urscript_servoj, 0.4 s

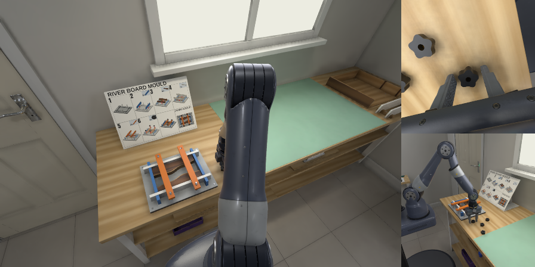R joints 28 48 100 0 33 -109, 417 -190 796, 0 0 -100, -99 15 0, 45. Torso joints 496. Base. Camera 15 118 1524, 64 -30 -71, -42 -91 0
servoj([0.4889, 0.8300, 1.7420, -0.0033, 0.5699, -1.9023])
rq_move(152)
set_torso([0.496])
set_base([0.000, 0.000, 0.0000])

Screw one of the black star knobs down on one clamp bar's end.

servoj([0.4878, 0.8302, 1.7407, -0.0036, 0.5715, -1.9008])
rq_move(244)
set_base([0.000, 0.000, -0.0001])
